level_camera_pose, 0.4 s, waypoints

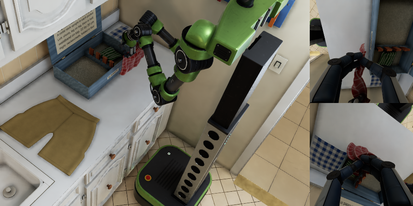R 128 1277 1526, 0 100 6, 3 6 -100, 0, tips 0 -4 141, 12 6 145, -12 6 145. L 34 1279 1397, -6 100 4, -78 -7 62, 0, tips 0 4 141, 12 -5 144, -12 -8 145. Base. Camera 1539, 12 77 63, 99 -15 0
R532819632500600506503506400000t500500500i500500500m500500500 L508820599494600504422493562000t500500500i500500500m500500500 B500500500

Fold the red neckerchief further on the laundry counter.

R532819632500600506503506400001t500513492i500486493m500487493 Lt500487494i500511495m500513493
